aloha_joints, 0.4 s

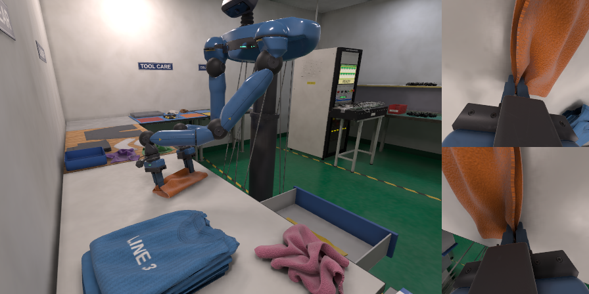R joints -19 -8 112 14 -105 -2, 345 -69 802, -10 22 -97, 39 -89 -24, 9. L joints -28 33 58 -9 -101 -129, 541 12 802, -9 22 -97, -39 89 24, 8. Torso joints 676. Base. Camera 828 958 1278, -53 -80 -29, -83 56 -1
[-0.483, 0.567, 1.009, -0.152, -1.761, -2.258, 0.09, -0.326, -0.140, 1.960, 0.252, -1.836, -0.028, 0.10, 0.676, 0.000, 0.000, 0.000]

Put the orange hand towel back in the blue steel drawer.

[-0.468, 0.533, 1.085, -0.140, -1.778, -2.275, 0.06, -0.358, -0.127, 1.972, 0.225, -1.859, -0.006, 0.05, 0.676, 0.000, 0.000, 0.000]
